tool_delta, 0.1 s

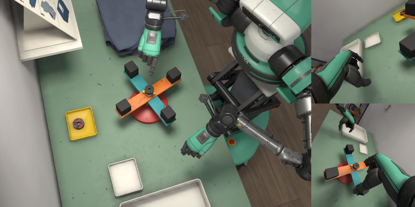R 44 1107 694, 1 100 0, -16 0 -99, 65, tips 14 -8 124, 15 101 125, 6 43 74, -10 40 66, -21 40 59. L 192 1214 392, 0 100 0, 81 0 59, 40, tips 15 -9 125, 15 -84 126, 7 -43 74, -10 -40 66, -21 -39 60. Camera 1369, 4 91 42, 100 -5 0

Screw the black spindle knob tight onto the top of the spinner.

done
